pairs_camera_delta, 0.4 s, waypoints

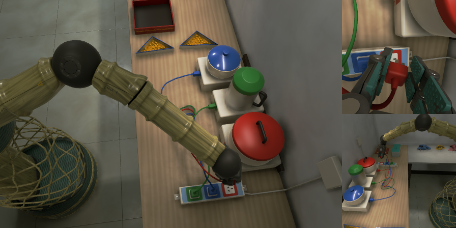R 224 228 913, 28 37 88, 95 5 -32, 32. Camera 1092, 1 -43 -90

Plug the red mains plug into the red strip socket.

position x=+19 y=+27 z=+41 rotation rx=-18.1 ry=-16.8 rz=-4.7 grip=-32
